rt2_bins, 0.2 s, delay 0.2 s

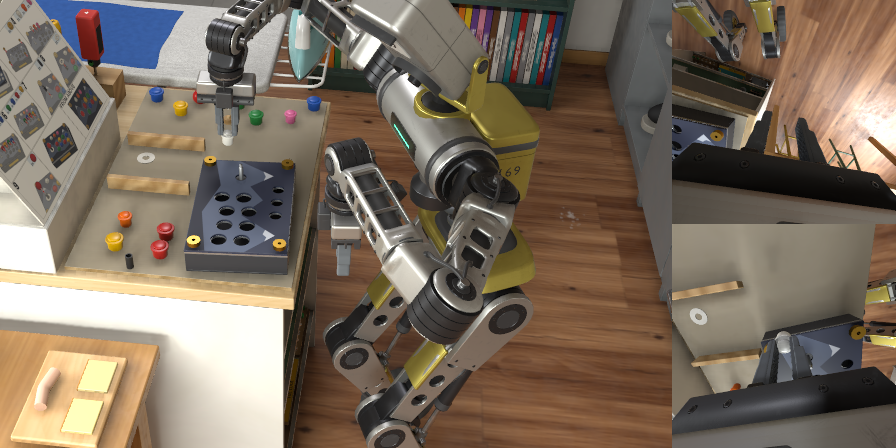R 374 -279 994, 1 -1 -100, -94 33 -1, 17. L 279 179 1016, 0 0 -100, 29 96 0, 34. Base. Camera 677 1253 2071, -26 -72 -65, -95 31 4

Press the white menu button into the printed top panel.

0 110 163 123 129 128 165 236 128 128 128 128 128 128 176 128 128 128
